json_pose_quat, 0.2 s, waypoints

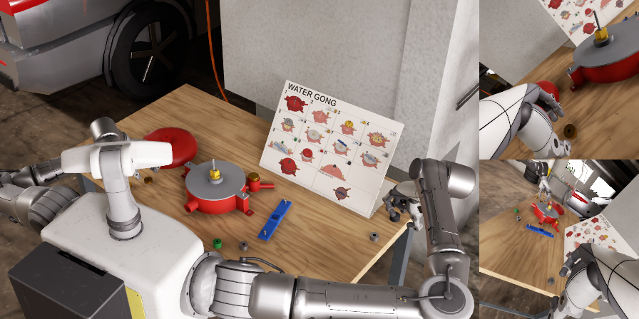R 613 -400 174, 0 0 -100, 39 92 0, 24, tips 15 23 122, 17 78 124, 7 47 80, -11 44 72. L 565 422 43, 0 1 -100, -96 26 0, 43, tips 14 -21 134, 25 -79 135, 7 -80 135, -11 -43 72. Base. Camera -535 -661 1273, 66 43 -62, 52 -85 -3
{"right": {"position": [0.613, -0.400, 0.174], "rotation": [0.001, -0.199, -0.980, -0.002], "gripper": 0.024, "thumb": [0.015, 0.023, 0.122], "index": [0.017, 0.078, 0.124], "middle": [0.007, 0.047, 0.080], "ring": [-0.011, 0.044, 0.072]}, "left": {"position": [0.565, 0.422, 0.043], "rotation": [0.003, -0.607, 0.795, 0.001], "gripper": 0.043, "thumb": [0.014, -0.021, 0.134], "index": [0.025, -0.079, 0.135], "middle": [0.007, -0.080, 0.135], "ring": [-0.011, -0.043, 0.072]}, "base": [0.000, 0.000, 0.000]}

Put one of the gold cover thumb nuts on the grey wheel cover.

{"right": {"rotation": [0.001, -0.199, -0.980, -0.003], "thumb": [0.014, 0.022, 0.122]}, "left": {"position": [0.564, 0.419, 0.030], "gripper": 0.036, "thumb": [0.013, -0.024, 0.133], "index": [0.025, -0.078, 0.135], "middle": [0.007, -0.078, 0.135], "ring": [-0.011, -0.043, 0.071]}}
